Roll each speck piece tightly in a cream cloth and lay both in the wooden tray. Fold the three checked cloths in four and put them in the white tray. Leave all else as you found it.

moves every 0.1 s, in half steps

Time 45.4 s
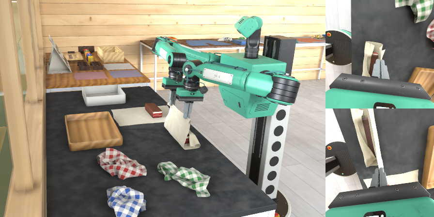C519 R516628630490599496406489468002e502572723 L531630586490599497406490468002e610579533

R577522529497500514500 L578522528494500515500e558518482
R569530525496500516500 L570532526496500516500e554522485
R559542521497500514500 L559544521495500513500
R551552519495498513500 L551552519495500513500
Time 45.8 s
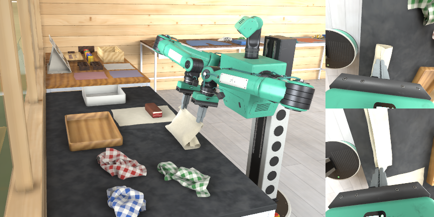C519 R530636635479598493408478469002e503570722 L545637590479598493408478469002e622583530

R539558517495498513500 L540560515496500511500
R529562514496500511500 L530562512496500511500
R517558510497500510500 L517560507496500511500
R509556505497500510500 L507556504497500510500
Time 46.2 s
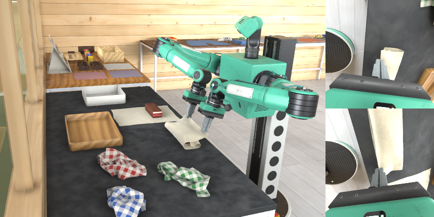C519 R535648636471595490410470469002e503573718 L550650592471595491410470470002e626589528

R499548502498500508500 L499548502498500508500e498518499
R493540501497500505500 L494540499498500508500e495514502
R489532499498500503500 L489532496e493512501
R487524499 L488524498e487510502
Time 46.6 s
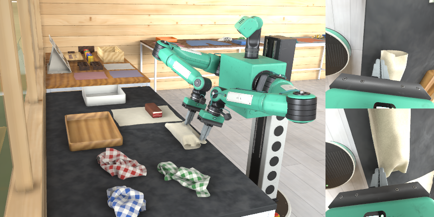C519 R533657636468594489411466470002e502577716 L548658591468594490411466470002e626593527

R489514499 L489514496
R493506501 L492506498
R497502501
hold
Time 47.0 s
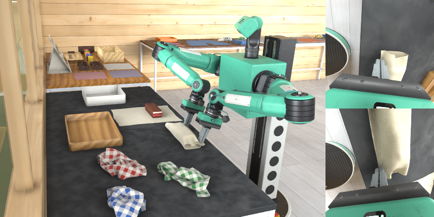C519 R532658635468594489411466470002e502578716 L547660591467594490411466470002e625594528

hold
hold
R501498503500500500510 L502498501498498499510
R501498503500500500515 L502498501498498499515
R503498504502500497500 L501498503502500497500
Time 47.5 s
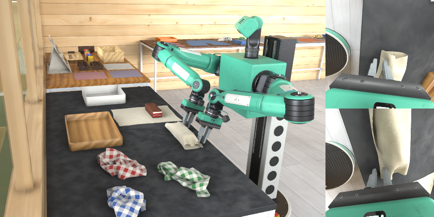C519 R532659635468594489411466470017e502579716 L547660591468594489411466469017e624593528

R503500504501500494503 L503500504503502495503
R505502503504500489500 L504500505504500489500
R509504505505500482500 L509502505505500482500
R517506507506500476500 L514506508506500476500
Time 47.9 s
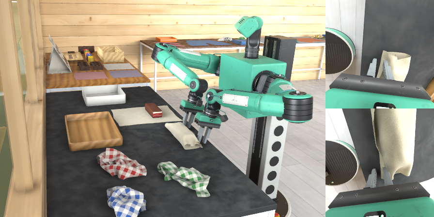C519 R533659636478597493408476469020e501581717 L548661591478597493408476469020e623593528

R524508511508500473500 L524508511508500473500
R530508512510500474500 L530506512508500473500
R533504511508500477500 L534504512508500477500
R536500513505500482500 L536502513505500482500
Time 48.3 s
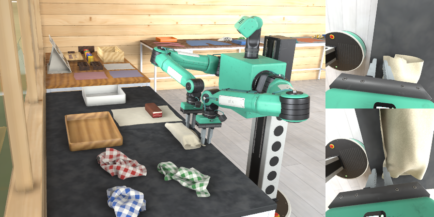C519 R539661638495600498405495468020e499586719 L554662593495600499406495468020e620593528

R537498516504500489500 L538498514504500489500
R531492515502500492500 L530492512502500492500e503492502
R520484509e502490501 L519484511
R505466507 L506466510
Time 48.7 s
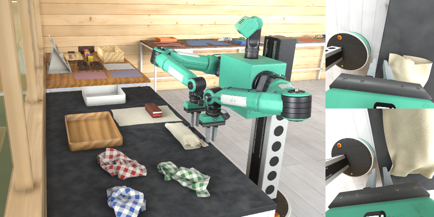C519 R544659640500600500405500468020e499587719 L559660595500600500405500468020e622591528

R498452508500500500503 L500450509500500500503
R495454509 L496452507
R496466507 L496466507
R498482503 L498482503
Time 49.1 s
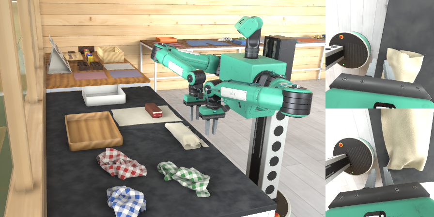C519 R543651641500600500405500468023e499582722 L558652596500600500405500468023e621588529

hold
hold
hold
R497498514 L497498514
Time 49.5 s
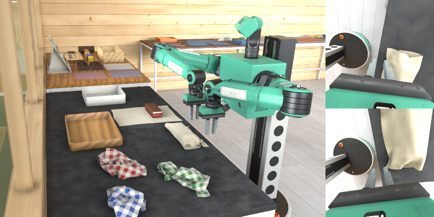C519 R543650641500600500405500468023e500581722 L558652596500600500405500468023e621588529

R492498527 L492498527
R482500552 L482498549
R474500572 L474498570
R468498590 L467498589e391474540
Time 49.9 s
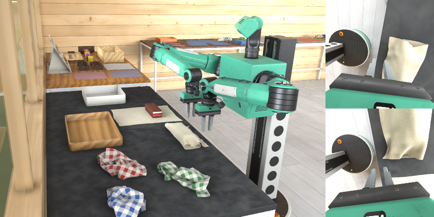C519 R539650652500600500405500468023e498582732 L554652607500600500405500468023e610586532

R464498597 L463498599e387468547
R462498600 L462498600
R462498600 L463498599
R462498600e514504622 L462498598
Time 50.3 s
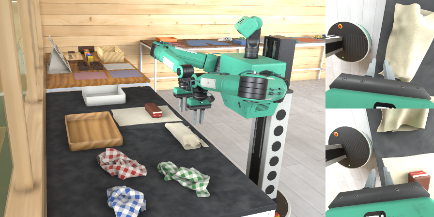C519 R531650673500600499405500468023e497583756 L546652628500600500405500468023e586580543

R462500600 L459498598
R461500599 L459498598e407490581
R459500598 L460500597e417494580
R460498592 L460500592e426496580
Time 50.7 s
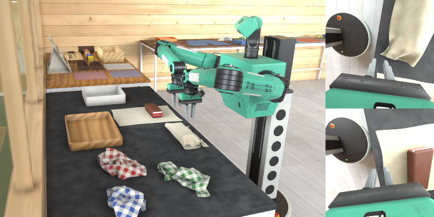C519 R522651693500600499405500468023e503585781 L537652648500600500405500468023e567578560

R463498587 L461500586e435500580
R464500576 L463500578
R467504568 L467504568
R468514562 L469514560
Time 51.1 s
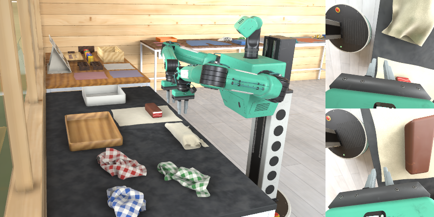C519 R514651709500600499405500468023e513589800 L529653664500600500405500468023e554578575

R470522554 L468522553
R473528544 L473528544
R477530533 L477530533e477518537
R484522521 L486524522
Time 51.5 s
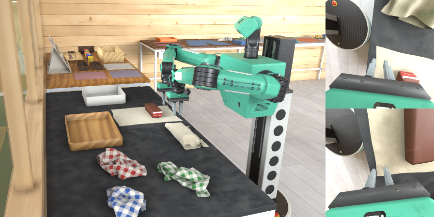C519 R508658718501600499405500468023e520594810 L523659673500600500405500468023e548582585

R493512512502500501500 L491514511
R498504503
L500500500500500500500
L503498499
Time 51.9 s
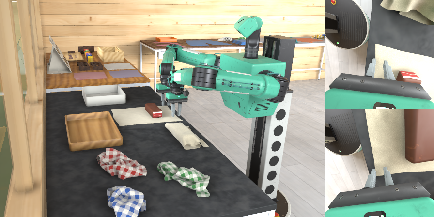C519 R508659719500600500405500468023e520595811 L522660674500600500405500468023e547583587

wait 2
R503498499
R504498497 L504498497
L505498496
R504498497
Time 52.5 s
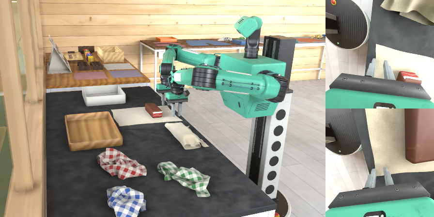C519 R508659719500600500405500468023e520595811 L522660674500600500405500468023e547583587

R504498497
hold
hold
R501500498 L501502498
R501504498 L501504498
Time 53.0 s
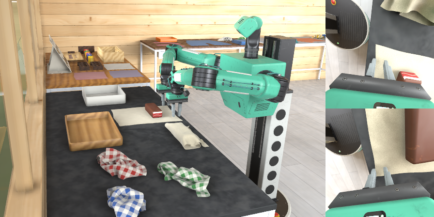C519 R508659719500600500405500468023e520595810 L522661674500600500405500468023e547583587

R501508498e497496496 L501508498
R501512498 L501512498
R501510498 L501510498
R501506498 L501506498
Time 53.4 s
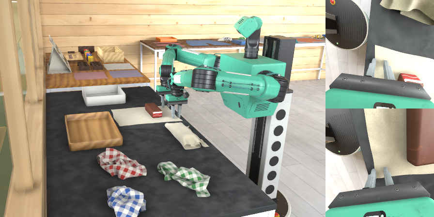C519 R508662719500600500405500468023e520595810 L522663673500600500405500468023e547585587

R500502500500500500497 L501502498
R500502500500500500509 L501502498500500500497
L501502498500500500496
hold
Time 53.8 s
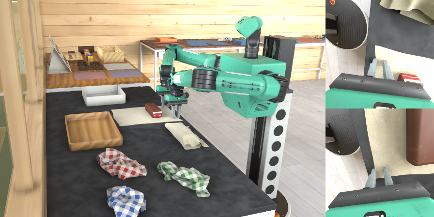C519 R507662719500600500405500468022e520595810 L522663673500600500405500468019e547585587

L503502499500500500503
hold
hold
hold
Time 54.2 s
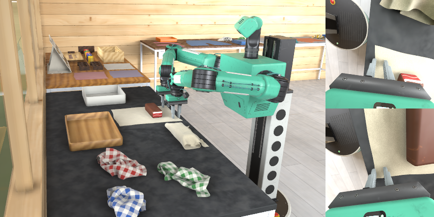C519 R507662719500600500405500468022e520595810 L522663673500600500405500468022e547585587

R498502499500500500490 L499502497500500500490
R495502497500500500490 L495502497500500500490
R493502496500500500495 L493502496500500500491
R493502496500500500494 L493502496500500500494
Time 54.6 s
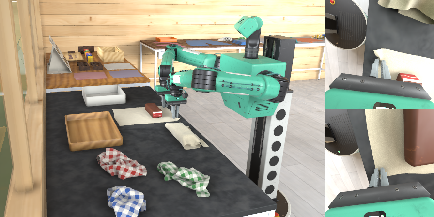C519 R506662718500600500405500468005e519595810 L520663673500600500405500468005e547585587

R495502497 L494502494
R497502498 L496502495
hold
hold
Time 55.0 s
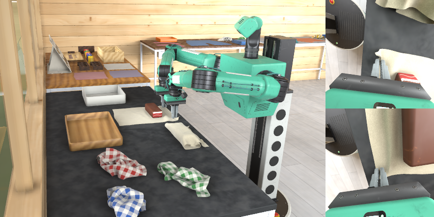C519 R505661718501600500405500468005e519595809 L520663673500600500405500468005e547586587

L502502497500500500490
hold
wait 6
R503498502 L505500498
R506494501 L509494500
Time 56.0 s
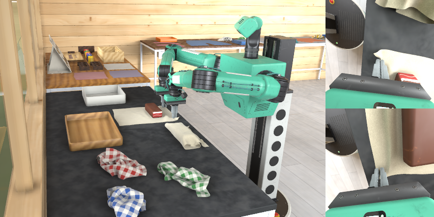C519 R505661718501600500405500468005e519595809 L520663673500600500405500468001e547586586

R510484503 L515484502
R511474504502500501495 L517474503
R508466502501500498500 L513468501501500498500
R500464500503500495500 L505466498501500494500e504486497
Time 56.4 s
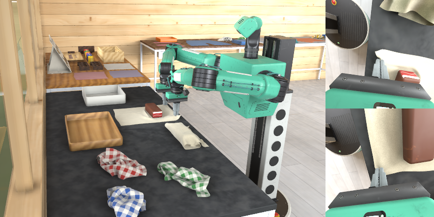C519 R507657719501600500405501468001e520594810 L522658674501600501405501468001e547583586

R493466496506500490500 L496466495504500489500e503490499
R490470494506500485500 L490468494506500485500e501500498
R490478497505500487500 L490478494505500487500e499510497
R492484498505500491500 L493486496503500490500
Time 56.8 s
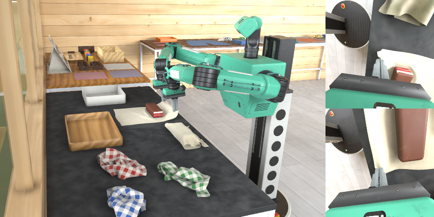C519 R505651718510599503406510468001e518591807 L520653673509600504406510468001e548582585

L499492497
R501496498501500498500
hold
hold
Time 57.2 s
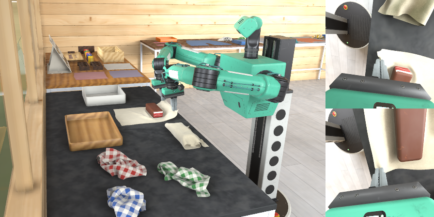C519 R504650718512599503406512468001e517591806 L519652673511599504406512468001e548583585

R498494499501500498500 L499494497499500497500
R495490497503500495500 L496490495501500494500
R489482496507500488500 L488482493505500487500
R482478492508500482500 L481478489506500481500
